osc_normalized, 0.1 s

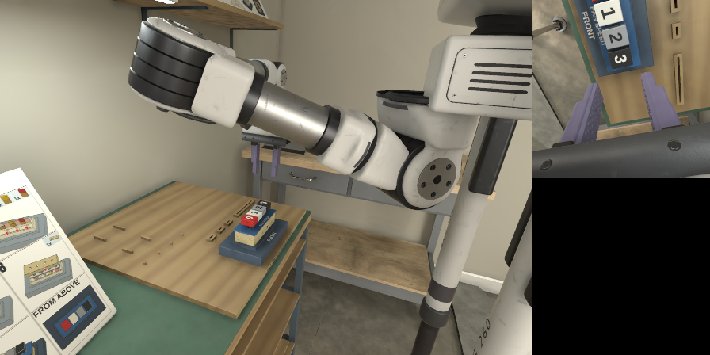R 552 -179 193, 0 0 -100, 100 1 0, 40. Base. Camera 276 495 450, 35 -87 -36, -92 -39 5

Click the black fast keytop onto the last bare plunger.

done
